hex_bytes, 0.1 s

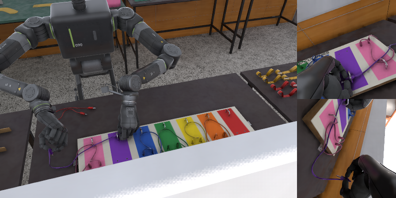R -343 639 475, -14 50 -85, 99 0 -17, 0, tips 19 34 107, 19 55 108, 7 44 67, -10 42 59, -22 40 53. L -126 725 617, -33 94 -10, -31 -1 95, 0, tips 18 -35 106, 19 -55 108, 7 -44 66, -10 -41 59, -22 -41 54. Base. Camera 748, -1 65 76, 100 1 0

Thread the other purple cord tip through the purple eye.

800800800800800800FF18008008008008008008008008008008008008008008007D27ED7E37E97FF833FFF800800800800800800800800800800800800800800800800800800
